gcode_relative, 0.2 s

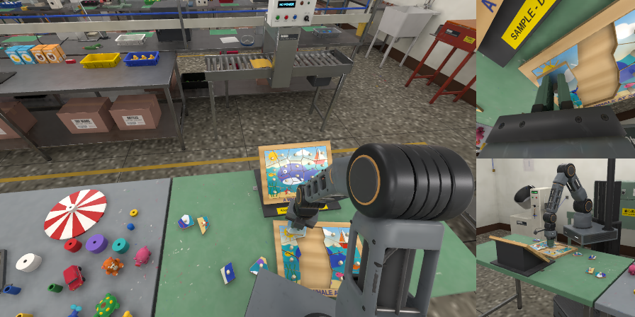R 384 116 83, 0 0 -100, -2 -100 0, 11. Base. Camera 13 197 776, 63 26 -74, 38 -92 0

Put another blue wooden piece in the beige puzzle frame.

G91 G1 X13.1 Y-43.5 Z-3.8 A0.0 B0.0 C0.0 S0.0
